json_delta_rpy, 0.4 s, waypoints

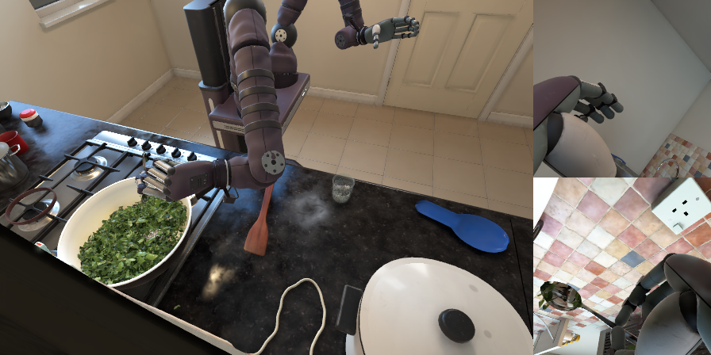R 84 -745 1184, -99 0 12, 3 -97 26, 0, tips 17 31 122, 17 47 123, 7 37 66, -9 36 57, -23 35 52. L 509 67 1180, 46 -88 9, -79 -46 -41, 114, tips 15 24 137, 21 -109 141, 4 -109 141, -13 -110 136, -28 -111 118. Camera 508 -1010 1587, -30 60 -74, 92 38 -7

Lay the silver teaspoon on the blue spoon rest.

{"right": {"position": {"x": 148.4, "y": 75.7, "z": -7.9}, "rotation": {"roll": -0.5, "pitch": -29.1, "yaw": -0.6}, "thumb": {"thumb_x": 0.7, "thumb_y": 5.9, "thumb_z": -2.2}, "index": {"index_x": 0.9, "index_y": -5.5, "index_z": -3.1}, "middle": {"middle_x": 0.0, "middle_y": -0.5, "middle_z": 0.3}, "ring": {"ring_x": 0.0, "ring_y": -0.7, "ring_z": 0.6}, "little": {"little_x": 0.0, "little_y": -0.4, "little_z": 0.3}}, "left": {"position": {"x": 0.2, "y": 0.1, "z": -0.1}, "rotation": {"roll": 0.0, "pitch": -0.1, "yaw": 0.0}}}
